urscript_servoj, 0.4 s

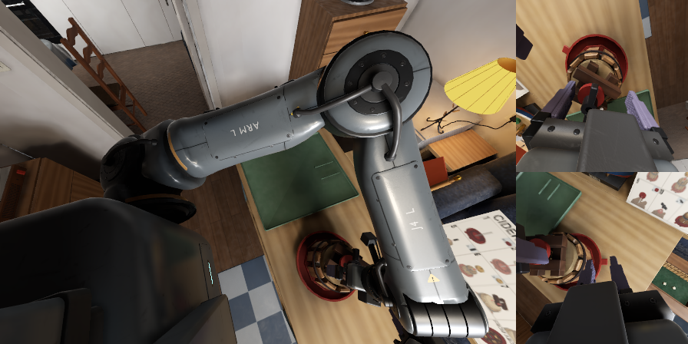R joints 93 65 -110 120 -36 -11 92, 500 -195 247, 42 44 -79, 72 -69 0, 30. L joints 115 -6 -120 97 -55 21 71, 407 -69 259, 0 0 -100, -84 54 0, 94. Torso joints 772. Base. Camera 180 59 824, 14 42 -90, 95 -32 0
servoj([1.6238, 1.1277, -1.9184, 2.0931, -0.6303, -0.1846, 1.6022]) # right
rq_move(174) # right
servoj([2.0114, -0.1087, -2.0911, 1.7005, -0.9567, 0.3637, 1.2395]) # left
rq_move(0) # left
set_torso([0.772])
set_base([0.000, 0.000, 0.0000])

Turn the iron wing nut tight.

servoj([1.6220, 1.1267, -1.9190, 2.0919, -0.6279, -0.1856, 1.6009]) # right
servoj([2.0240, -0.0170, -2.0407, 1.9511, -0.9739, 0.2589, 1.4762]) # left
